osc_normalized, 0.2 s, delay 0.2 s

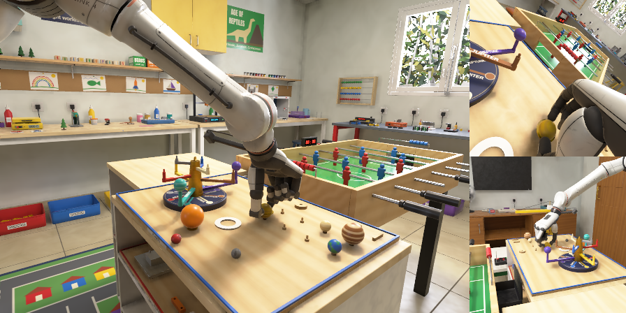R 752 -163 806, 0 1 -100, 92 38 1, 20, tips 24 37 154, 24 94 157, 9 62 101, -14 57 90, -30 56 81. Base. Camera 292 -677 1101, 56 80 -21, 82 -57 2

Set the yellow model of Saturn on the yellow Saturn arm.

[-0.005, 0.008, 0.213, 0.000, 0.000, 0.000, 0.93, 0.000, 0.000, 0.000, 0.000, 0.000, 0.000, 0.000, 0.000, -0.016, 0.000, 0.003, -0.015, -0.005, 0.001, -0.010, 0.000, 0.000, 0.000]
